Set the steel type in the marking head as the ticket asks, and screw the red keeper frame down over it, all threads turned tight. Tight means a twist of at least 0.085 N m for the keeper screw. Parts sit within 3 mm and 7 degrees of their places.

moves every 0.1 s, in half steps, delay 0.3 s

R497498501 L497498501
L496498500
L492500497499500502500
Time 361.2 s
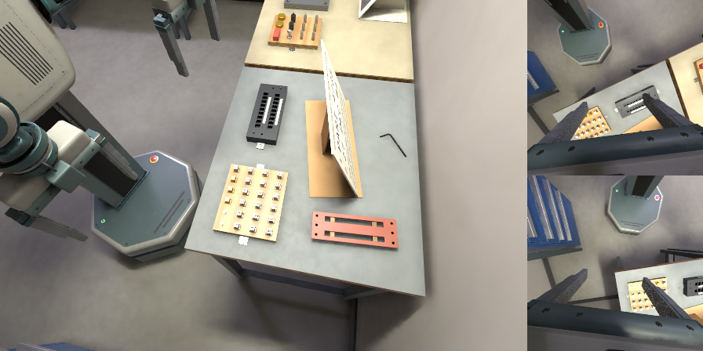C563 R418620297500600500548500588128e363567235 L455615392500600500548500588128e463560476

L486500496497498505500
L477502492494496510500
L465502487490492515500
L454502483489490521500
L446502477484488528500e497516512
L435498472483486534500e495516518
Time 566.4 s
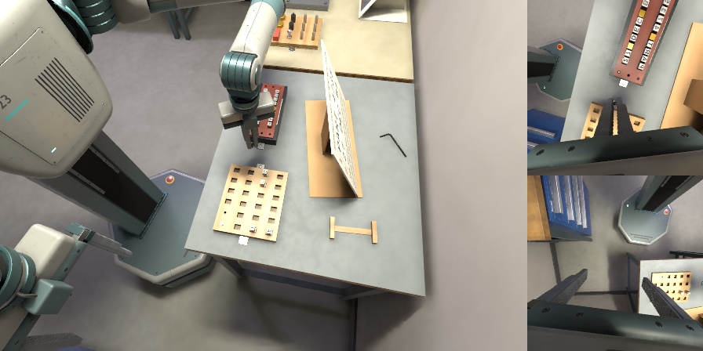C563 R426620258500600500537500593128e379570190 L483668363500600500596500527008e494599448

L508518524
L502528511
L500524504
hold
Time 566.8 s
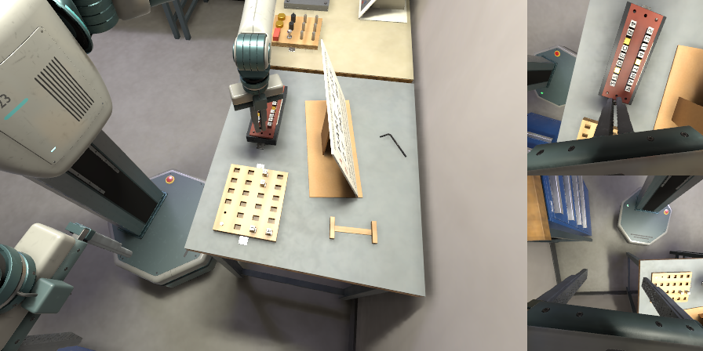C563 R426620258500600500537500593128e380570190 L488669376500600500596500527008e487596461

hold
hold
hold
hold
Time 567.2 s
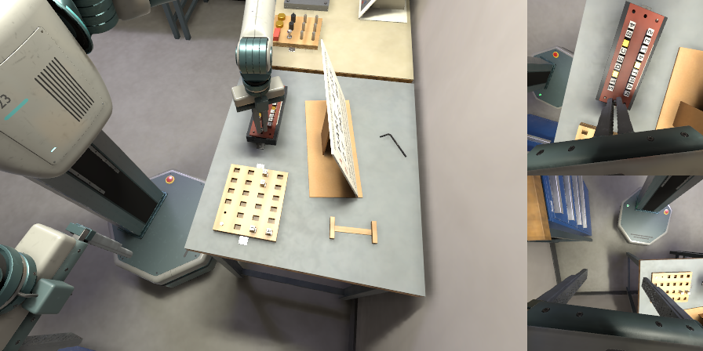C563 R426620258500600500537500593128e380570190 L489672378500600500596500527008e486598462

hold
L498498499
L498498496
hold
L498498499
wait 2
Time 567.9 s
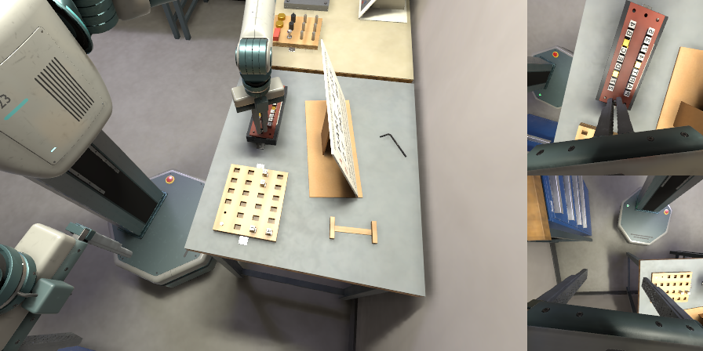C563 R426620258500600500537500593128e380570190 L488673377500600500596500527008e486598462

L497502501
L497506501
L497510501
L497510501
L497510501
L499508502500508500500
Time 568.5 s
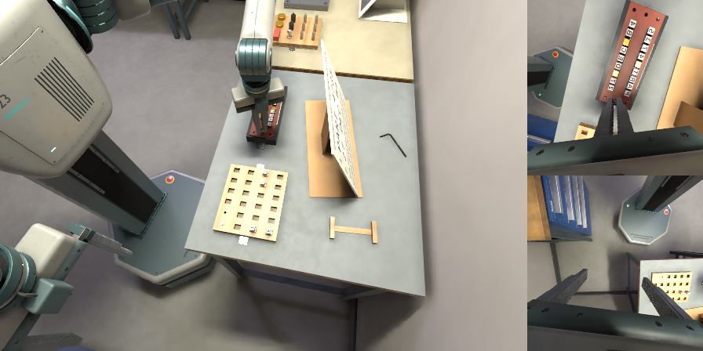C563 R426620258500600500537500593128e380570190 L488673377500600500596500527008e486598462

L500504500500546500500
L498500499500590500500
L498500499500626500500e505490496
L498500499498644499500
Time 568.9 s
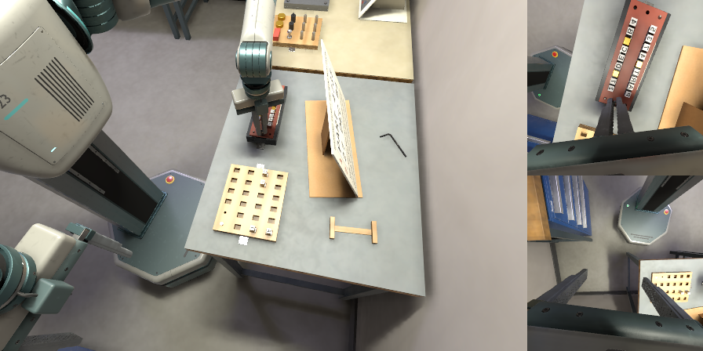C563 R426620258500600500537500593128e380570190 L488675377500600500596500527008e486599462

L498500499498650499500
L498500499498652499500e504482498
L497500501500652500500
L497500501500654500500
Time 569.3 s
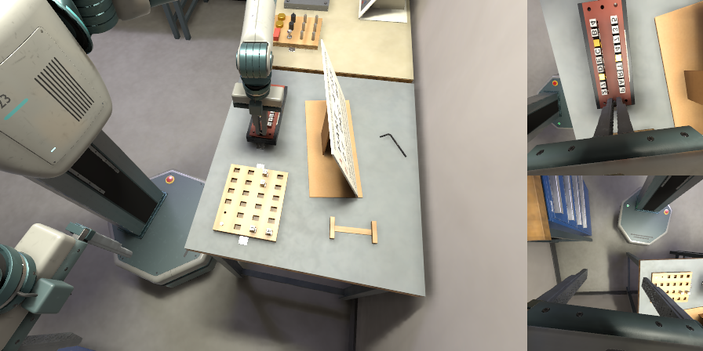C563 R426620258500600500537500593128e380570190 L489675377500600500596500472008e487598461

L497500501500654500500
L497500501500654500500
L497500501500652500500
L497500501500652500500e504486498
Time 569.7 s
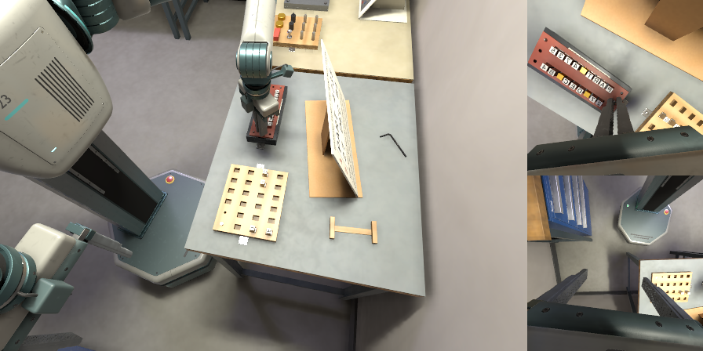C563 R426620258500600500537500593128e380570190 L489675377500600500545500411008e487595461

L497500501500652500500
L497500501500654500500
L496500502500654500500
L496500502500646500500
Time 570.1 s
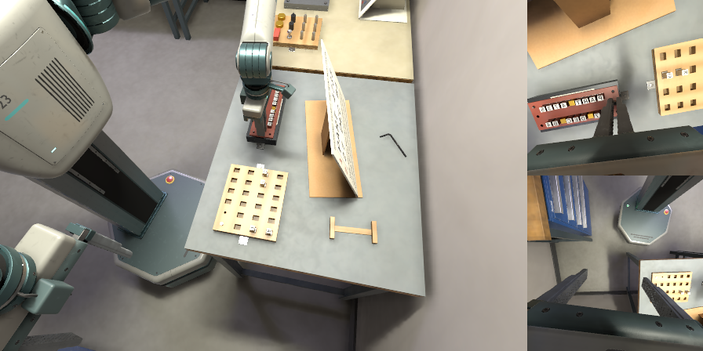C563 R426620258500600500537500593128e380570190 L489675377500600500465500406008e487594461

L496500502500606500500e503488495
L498500503502562501500
hold
hold
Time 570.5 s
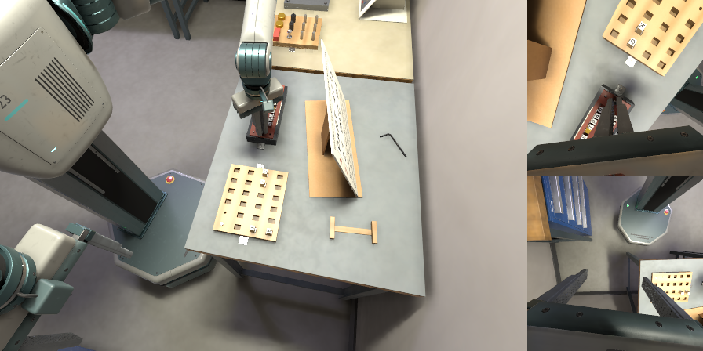C563 R426620258500600500537500593128e380570190 L489675377500600500408500462008e488592461

hold
L498500503500500500500
hold
L498500503500500500510
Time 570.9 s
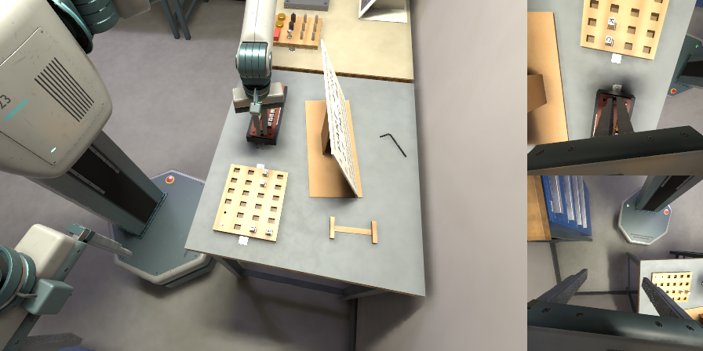C563 R426620258500600500537500593128e380570190 L489675377500600500401500488008e488591460

L498500503500498500506
hold
hold
L498498499500492500500
